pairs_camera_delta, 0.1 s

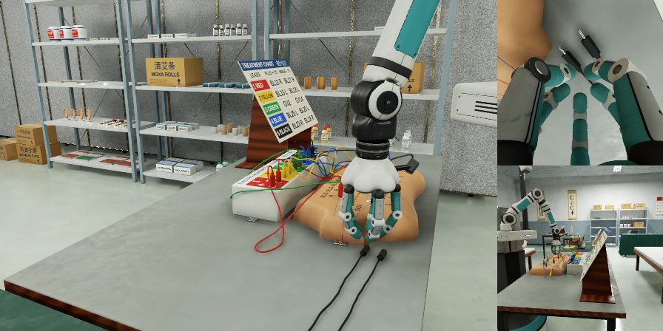R 230 125 784, 2 96 27, -54 24 -81, 26, tips 0 -21 147, 20 -7 147, 12 17 147, -12 17 147, -20 -6 147. Base. Camera 395, -1 -96 -27

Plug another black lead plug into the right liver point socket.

position x=-1 y=+8 z=+3 rotation rx=-0.1 ry=-1.2 rz=-0.1 grip=-1 thumb thumb_x=+0 thumb_y=+0 thumb_z=+0 index index_x=+0 index_y=+0 index_z=+0 middle middle_x=+0 middle_y=+0 middle_z=+0 ring ring_x=+0 ring_y=+1 ring_z=-1 little little_x=-1 little_y=-1 little_z=+0 | base forward=+0 left=+0 turn_left=+0.0
